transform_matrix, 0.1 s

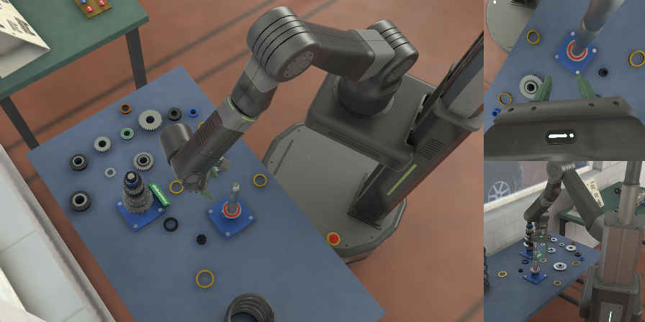R 303 407 108, -33 -10 -94, -27 96 0, 50. Base. Camera 85 864 1397, 13 -39 -91, -89 -46 7
matrix: -0.902 -0.274 -0.334 0.303 -0.256 0.962 -0.099 0.407 0.348 -0.004 -0.937 0.108; gripper: 0.050
base: 0.000 0.000 0.000

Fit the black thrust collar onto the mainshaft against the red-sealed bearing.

matrix: -0.857 -0.421 -0.297 0.307 -0.397 0.907 -0.140 0.414 0.329 -0.002 -0.944 0.109
